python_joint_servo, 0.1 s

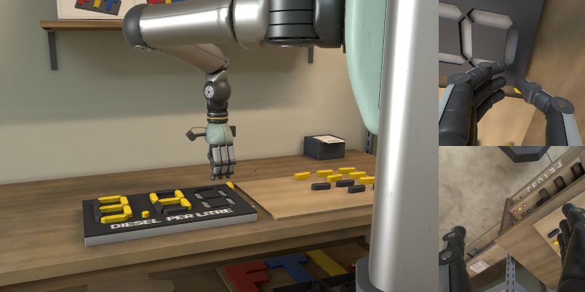R joints 128 36 -113 131 -70 24 94, 396 -144 277, 0 0 -100, 0 100 0, 126, tips 0 -75 145, 23 74 147, 0 74 147, -23 74 147. L joints 89 77 -106 100 -74 -3 -27, 436 488 75, -1 0 -100, 76 65 0, 12, tips 0 14 143, 23 -15 146, 0 -15 146, -23 -16 146. Torso joints 784. Base. Camera -683 144 425, 93 28 -23, 29 -96 -1
right.servo_j([2.243, 0.622, -1.965, 2.291, -1.229, 0.414, 1.632])
right.gripper.move(0.126)
right.move_thumb(0.000, -0.075, 0.145)
right.move_index(0.023, 0.074, 0.147)
right.move_middle(0.000, 0.074, 0.147)
right.move_ring(-0.023, 0.074, 0.147)
left.servo_j([1.549, 1.343, -1.842, 1.740, -1.286, -0.052, -0.472])
left.gripper.move(0.012)
left.move_thumb(0.000, 0.014, 0.143)
left.move_index(0.023, -0.015, 0.146)
left.move_middle(0.000, -0.015, 0.146)
left.move_ring(-0.023, -0.016, 0.146)
torso.move(0.784)
base.move(0.000, 0.000, 0.000)

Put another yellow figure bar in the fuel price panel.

right.servo_j([2.243, 0.622, -1.964, 2.292, -1.229, 0.414, 1.634])
left.servo_j([1.533, 1.327, -1.825, 1.727, -1.282, -0.058, -0.312])
left.gripper.move(0.040)
left.move_thumb(0.000, 0.030, 0.144)
left.move_index(0.023, -0.028, 0.146)
left.move_middle(0.000, -0.028, 0.146)
left.move_ring(-0.023, -0.028, 0.146)
